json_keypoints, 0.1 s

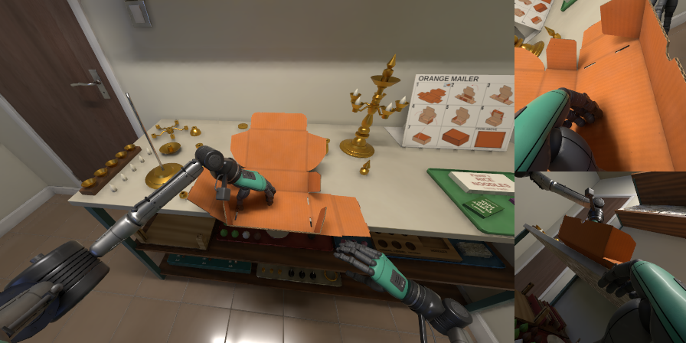R 389 -210 739, 48 69 -54, 20 51 83, 78, tips 15 0 124, 21 93 125, 4 93 125, -12 94 122, -28 95 107. L 503 62 837, 1 -1 -100, -35 94 -1, 75, tips 15 -1 124, 20 -91 126, 4 -90 125, -12 -92 122, -28 -94 107. Base. Head 7 33. Camera 149 10 1287, 75 10 -66, 11 -99 -2
{"right": {"points": [331.5, -292.1, 803.7, 379.4, -234.8, 697.9, 399.5, -184.5, 779.5], "thumb": [15.2, 0.0, 124.2], "index": [21.2, 92.9, 125.0], "middle": [4.1, 93.0, 125.0], "ring": [-12.1, 94.2, 121.7], "little": [-27.7, 94.8, 107.1]}, "left": {"points": [501.7, 63.2, 956.6, 486.5, 106.7, 836.1, 519.8, 18.2, 837.1], "thumb": [15.3, -1.1, 124.0], "index": [20.5, -91.1, 125.5], "middle": [4.2, -90.1, 124.8], "ring": [-12.4, -92.4, 121.8], "little": [-27.6, -93.6, 107.5]}, "base": [0.0, 0.0, 0.000], "head": [0.114, 0.580]}

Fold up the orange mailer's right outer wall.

{"right": {"points": [359.9, -285.1, 814.6, 408.7, -228.1, 708.9, 429.6, -178.5, 790.5], "thumb": [15.2, 0.8, 124.2], "index": [21.1, 92.5, 125.0], "middle": [4.1, 92.8, 125.0], "ring": [-12.1, 94.3, 121.7], "little": [-27.7, 95.2, 107.2]}, "left": {"points": [501.9, 64.9, 949.2, 486.3, 107.3, 828.6, 519.3, 19.6, 829.9], "thumb": [15.4, -2.9, 124.5], "middle": [4.1, -90.5, 125.1], "ring": [-12.5, -91.9, 121.8], "little": [-27.6, -93.9, 108.1]}}
